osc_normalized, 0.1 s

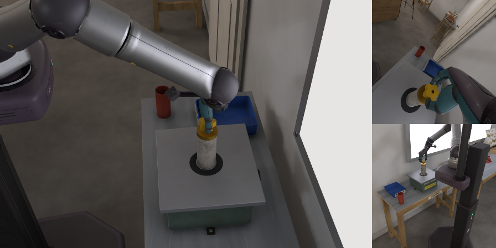R 541 -132 311, 1 0 -100, 15 99 0, 36, tips 16 19 124, 23 71 125, 6 70 125, -10 42 56, -22 42 51. Camera 338 -938 1098, 13 71 -69, 98 -19 -1

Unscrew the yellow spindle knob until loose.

[0.003, -0.004, 0.000, 0.002, 0.002, 0.299, 0.55, 0.000, 0.000, 0.000, 0.000, 0.000, 0.000, 0.000, 0.000, 0.000, 0.000, 0.000, 0.000, 0.000, 0.000, 0.000]
